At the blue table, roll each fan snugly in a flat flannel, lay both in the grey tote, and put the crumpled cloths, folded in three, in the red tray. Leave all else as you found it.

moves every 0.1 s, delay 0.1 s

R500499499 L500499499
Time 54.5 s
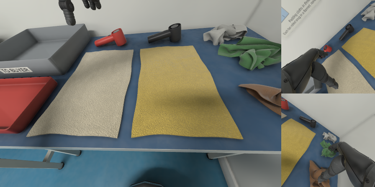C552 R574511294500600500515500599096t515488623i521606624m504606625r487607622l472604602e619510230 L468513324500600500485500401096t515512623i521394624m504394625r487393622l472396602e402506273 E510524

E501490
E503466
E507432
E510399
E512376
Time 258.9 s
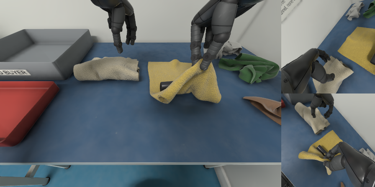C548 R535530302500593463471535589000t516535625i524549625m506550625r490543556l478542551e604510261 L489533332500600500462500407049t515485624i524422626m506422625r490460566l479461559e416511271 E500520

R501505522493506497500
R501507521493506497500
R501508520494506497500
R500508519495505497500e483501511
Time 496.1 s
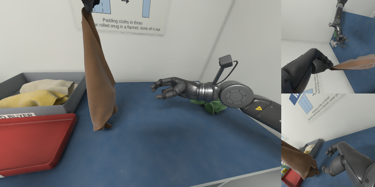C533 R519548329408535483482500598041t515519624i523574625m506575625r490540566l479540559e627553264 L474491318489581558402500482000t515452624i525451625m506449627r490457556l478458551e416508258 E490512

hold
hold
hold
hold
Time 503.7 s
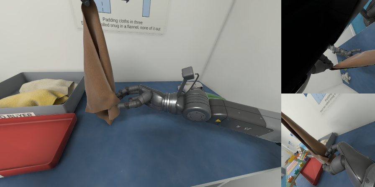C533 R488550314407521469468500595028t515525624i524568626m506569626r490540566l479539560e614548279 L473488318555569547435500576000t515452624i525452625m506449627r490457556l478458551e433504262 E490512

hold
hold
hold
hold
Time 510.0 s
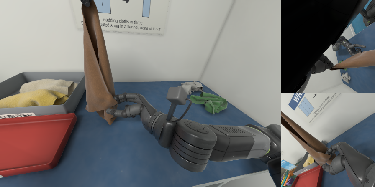C533 R483552310403521513513500599028t515525624i524568626m506569626r490540566l479539560e601562288 L473488319555569547435500576000t515452624i525452625m506449627r490457556l478458551e433504263 E490512

R499499498
hold
hold
hold
hold
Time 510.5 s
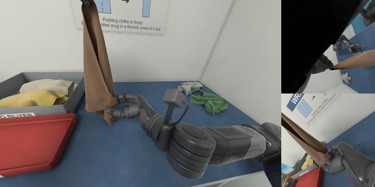C533 R483552310404521516516500599028t515525624i524568626m506569626r490540566l479539560e599563289 L473488318555569547435500576000t515452624i525452625m506449627r490457556l478458551e433504263 E490512

R500499499
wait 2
R500499499
hold
Rt500501500i500499500m500499500
R500499500501501500500t500505500i500494500m500494500
R500499502
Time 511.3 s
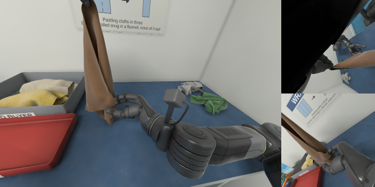C533 R483552310404521516516500599027t515525624i524568626m506568626r490540566l479539560e599563289 L473488319555569547435500576000t515452624i525452625m506449627r490457556l478458551e433504263 E490512

R500499502t500505500i500494500m500494500
R501499503t500504500i500494500m500494500
R501499502t500504500i500494500m500494500
R501499503t500504500i500494499m500494499
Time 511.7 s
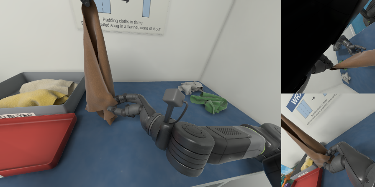C533 R484552311404521517517500599013t515532624i524560626m506560626r490540566l479539560e599563289 L473488319555569547435500576000t515452624i525452625m506449627r490457556l478458551e433504263 E490512

R500498502t500504500i500494499m500494499
R500498503t500504500i500494500m500494500
R500499503t500504500
R501499503t500505500i500495500m500495500
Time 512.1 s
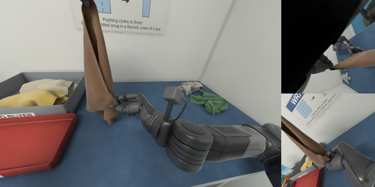C533 R484552312404521517517500599001t515536624i524553626m506552625r490540566l479539560e599563289 L473488318555569547435500576000t515452624i525452625m506449627r490457556l478458551e433504263 E490512

Rt500505500i500494499m500494500
Rt500507499
Rt500510497i498494498m499495497
Rt502525490i496488495m498488492r500500498l500500498
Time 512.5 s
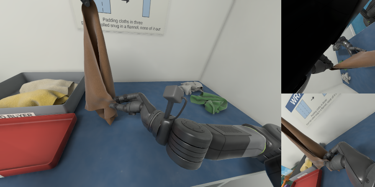C533 R484552313404521517517500599000t515536626i525550626m507550627r490540566l479539560e600563289 L473488318555569547435500576000t515452624i525452625m506449627r490457556l478458551e433504263 E490512

Rt504536483i493482492m498483489r500500497l501500497
Rt506538481i493482491m497482489
Rr500500497l501501497
Rt506537481r500500497
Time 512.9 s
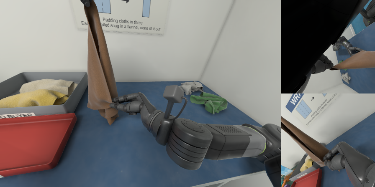C533 R484552313404521517517500599000t514539625i524547625m506549626r490540563l479539557e600563289 L473488319555569547435500576000t515452624i525452625m506449627r490457556l478458551e433504263 E490512

Rl500500498
Rr500500497l500500498
Rl500500498
Rt506537481r500501497l500501498
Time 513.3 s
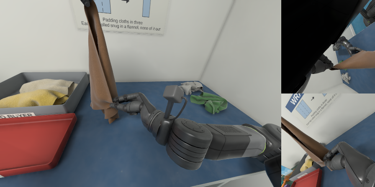C533 R484552313404521517517500599000t514539625i524547625m507549626r490540560l479540554e600563289 L473488319555569547435500576000t515452624i525452625m506449627r490457556l478458551e433504263 E490512

Rl500501498
hold
Rr499501499l500501499
Rl500501499
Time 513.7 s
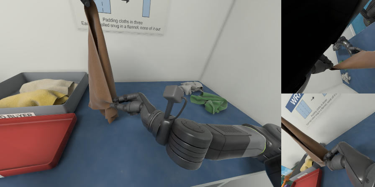C533 R484552313404521517517500599000t514539625i524547625m507549626r490541557l478541552e600563289 L473488319555569547435500576000t515452624i525452625m506449627r490457556l478458551e433504263 E490512

hold
Rr500501499
hold
Rr500502499
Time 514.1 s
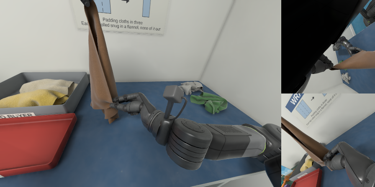C533 R484552313404521517517500599000t514539625i524547625m507549626r490542556l478542551e600563289 L473488319555569547435500576000t515452624i525452625m506449627r490457556l478458551e433504263 E490512

hold
hold
hold
hold
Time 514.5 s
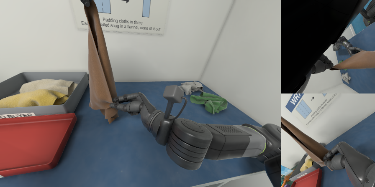C533 R484552313404521517517500599000t514539625i524547625m507549626r490543556l478542551e600563289 L473488319555569547435500576000t515452624i525452625m506449627r490457556l478458551e433504263 E490512

hold
hold
R502498500500499499500 L499500497500497501500e490502499
R504497500500498498500 L499500496499493502500e480506498
R507496501500497496500 L498501496498487502500
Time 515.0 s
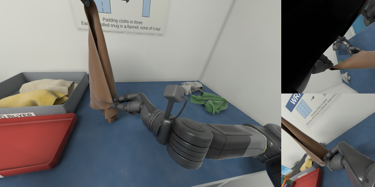C533 R484551313404522516517500599000t514539625i524548625m507549626r490543556l478542551e600563288 L473488318553570548433500575000t515452624i525452625m506449627r490457556l478458551e432504262 E490512

R509495501499496495500 L499501495497484502500
R511494502499495494500 L498502495497482502500
R511493502499495494500 L498502495496482503500
R512492502499495494500 L498501496496482502500
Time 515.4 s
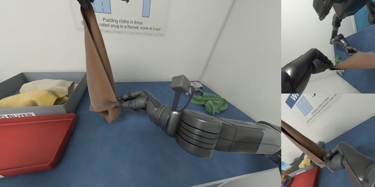C533 R488550314405528511511500599000t514539625i524547625m507549626r490543556l478542551e605559286 L472489318540573555419500559000t515452624i525451625m506449627r490457556l478458551e421508261 E490512

R512492502499496494500 L498501496496482502500
R513492502500496494500 L498501496496482502500
R513491501500496493500 L497501496496481502500e487497489
R514490502500496493500 L497502496496481502500
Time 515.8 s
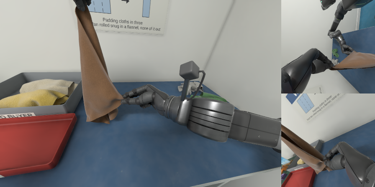C533 R493548315407536505506500600000t514539625i524547625m507549626r490543556l478542551e611553282 L471490317524578558407500538000t515452624i525451625m506449627r490457556l478458551e415509258 E490512

R514490502500496493500e510483489 L496502496496482501500
R514490502500496492500e509484490 L496502496495482501500
R514489502500497492500 L496502497494482501500
R513488501500497492500 L496502497494482500500m498520487
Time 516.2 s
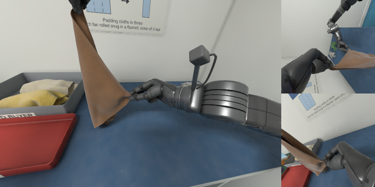C533 R498545316411545500500500600000t514539625i524547625m507549626r490543556l478542551e615547278 L469492316508582557401500514000t515452624i526451625m506449627r490457556l478458551e411507254 E490512

R513487502500497492500 L496502497494482500500
R512487502500497492500 L495502497495481499500
R511487501501497492500 L496502496494482499500
R510488501501497492500 L496502496494482499500
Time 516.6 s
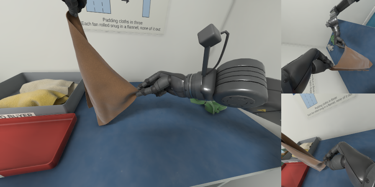C533 R504541317416554497497500600000t514539625i524547625m507549626r490543556l478542551e617543275 L467493315495586551401500489000t515451624i526451625m506449627r490457556l478458551e409505252 E490512

R509487501501497492500 L496502497494482499500e501492493
R509487501500497492500 L495502497494482498500e501492493
R508486501500498492500 L494502497493483498500e502493494
R508486501501498492500 L494502497493483497500
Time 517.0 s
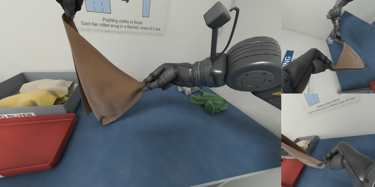C533 R508537318422562494493500600000t514539625i524547625m507549626r490543556l478542551e617540275 L465494314486590541406500466000t515452624i526451625m506449627r490457556l478458551e409502249 E490512

R507485500501498492500 L495502498493483497500
R507486500501498493500 L494502498493482496500
R506486500501498493500 L495502497493483496500
R504490500 L496501498496489498500
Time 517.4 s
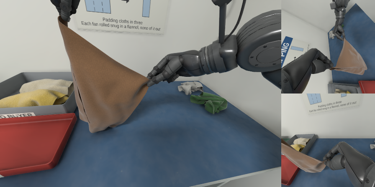C533 R511532318429570493490500600000t514539625i524547625m507549626r490543556l478542551e615536275 L463496313482594528416500445000t515452624i526451626m506449627r490457556l478458551e410500247 E490512

R501495499500499498500
hold
L500499498500500500500
hold
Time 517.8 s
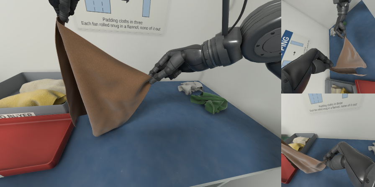C533 R512530318431572492489500599000t514539625i524547625m507549626r490543556l478542551e614534276 L462496313481595525420499440000t515451624i526451626m506449627r490457556l478458551e410499247 E490512

hold
L499499499
R500496499500500498500 L498500499499497499500
R502491499501499495500 L497501499497491496500
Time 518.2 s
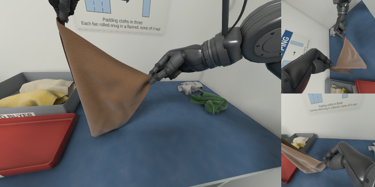C533 R512530318431572492489500599000t514539625i524547625m507549626r490543556l478542551e614535276 L462496312481595524420499440000t515451624i526451626m506449627r490457556l478458551e410499246 E490512

R503486499501498493500 L495502498495486495500
R503484499501498492500 L494503497495483494500
R502484499501498492500e490483502 L494503497495483494500
R502484499501498492500e490484502 L494503497496483494500
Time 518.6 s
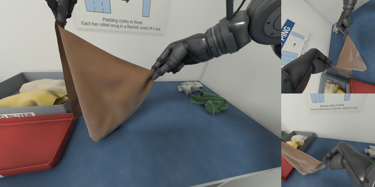C533 R513526318438578492487500599000t514539625i524547625m507549626r490543556l478542551e612531277 L461497312484598515433500426000t516448623i525452625m506450627r490457556l478458551e410499246 E490512

R502482499502498492500 L493502497496483494500e497503501
R502483499502498491500 L493503496496482494500t503471483
R502482500502498491500 L494503497496482494500
R501482499501498491500 L495503496496482494500t504475485m499507496r499500500
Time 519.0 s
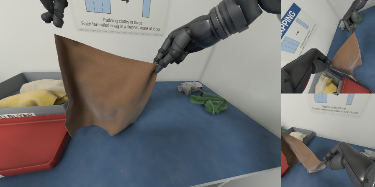C533 R515520319447585492484500599000t514539625i524548625m507549626r490543556l478542551e608525277 L459499311490599506452501412000t515444621i525452625m505460620r490457556l478458551e408500245 E490512

R501482499501499492500 L495503496497483494500m499507496
R500483499502499492500 L494503496497483493500
R499483499502499491500 L494503497498483493500t500513503i499497501m501489505r500501503l501501503
R498483498502499491500 L495503497498483493500r500502506l501502505
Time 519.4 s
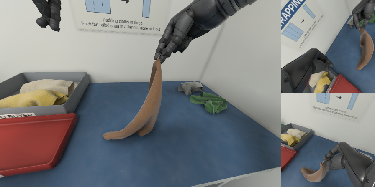C533 R515514319457590492482500598000t514539625i524548625m507549626r490543556l478542551e602519278 L457501310498600500473500404000t515444622i525452625m505460621r490457556l478459551e406500244 E490512

R498483498502500491500 L496503496499483493500r500502507l501502506
R499484498502500491500 L496503495499482492500t500506502i498502499m501492504
R498485498502500490500 L496503495500482492500t499503500i499503499m500493504r500499498l500499498
R498484498502500490500 L496503496500483492500t499506501i500501500m500492505r500500497l501499498e493505499
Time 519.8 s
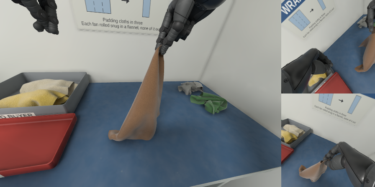C533 R515509319468595494482500598000t514539625i524548625m507549626r490543556l478542551e596512278 L456502309508600500496500400000t515447621i524450625m505460620r490459563l479461557e404500242 E490512

R498486498502501491500 L496502496500484493500t498509501i501499500m500491505r500499498l500499498
R498488498501501493500 L497502496500487494500t498508502m499491506r500500501l500500501
R499493499501500495500 L499501497500492496500t498508502r500500502l500501502
R500495499 L500500498500496498500t498506501r500501502
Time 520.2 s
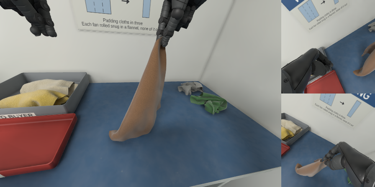C533 R515504319479598496482500598000t514539625i524548625m507549626r490543556l478542551e590506278 L455504308517599502516500401000t515448620i525452625m505461619r490459561l478460555e402502240 E490512

Lt498506501i502498501m498490507l501500500
Lt497506501r500500499
hold
Li502497501m497489506
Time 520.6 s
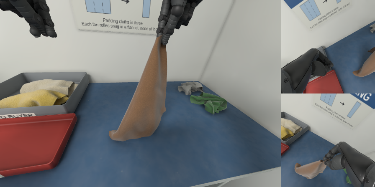C533 R515504319480598496482500598000t514539625i524548625m507549626r490543556l478542551e588505277 L455504307518598502518499402000t515449619i526452625m505462620r490459562l479460556e401502240 E490512

L500499499t496506501l500500499
hold
Lm497490506
hold
